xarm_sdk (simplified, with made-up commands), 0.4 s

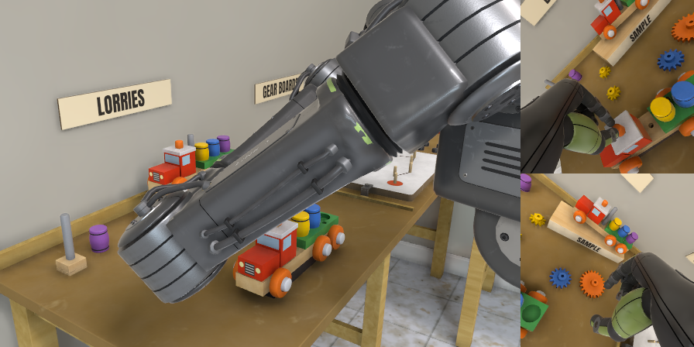R 465 -106 1012, -1 0 -100, 97 24 -1, 26, tips 15 18 124, 15 76 126, 6 43 74, -10 41 66, -21 39 60. L 376 104 939, 0 0 -100, -99 -17 1, 0, tips 15 -38 124, 16 -55 125, 6 -43 74, -10 -40 66, -21 -39 59. Base. Camera -146 585 1244, 72 -61 -34, -65 -76 1
right.set_servo_cartesian([465.2, -105.9, 1012.1, -179.3, -0.3, 104.2])
right.set_gripper_position(234)
right.move_thumb(15.1, 17.9, 124.1)
right.move_index(15.4, 75.6, 125.5)
right.move_middle(6.3, 43.2, 73.9)
right.move_ring(-9.7, 40.7, 65.8)
right.move_little(-21.0, 39.3, 59.6)
left.set_servo_cartesian([376.4, 103.7, 939.4, 179.7, -0.1, -80.2])
left.set_gripper_position(0)
left.move_thumb(15.1, -37.9, 124.3)
left.move_index(16.2, -54.9, 125.2)
left.move_middle(6.2, -43.2, 74.3)
left.move_ring(-10.0, -39.9, 66.3)
left.move_little(-21.3, -38.7, 59.3)
base.move(0.0, 0.0, 0.0)

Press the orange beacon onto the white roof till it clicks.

right.set_servo_cartesian([465.2, -105.8, 1012.2, -179.3, -0.2, 104.2])
right.move_thumb(15.2, 18.0, 124.1)
right.move_index(15.3, 75.5, 125.5)
right.move_middle(6.3, 43.2, 74.0)
right.move_little(-20.7, 39.3, 59.8)
left.set_servo_cartesian([375.9, 103.6, 931.4, 179.7, 0.1, -80.2])
left.move_thumb(15.2, -37.8, 124.3)
left.move_index(16.7, -55.4, 125.5)
left.move_middle(6.3, -43.4, 74.0)
left.move_ring(-9.9, -40.4, 65.8)
left.move_little(-21.1, -38.6, 59.2)
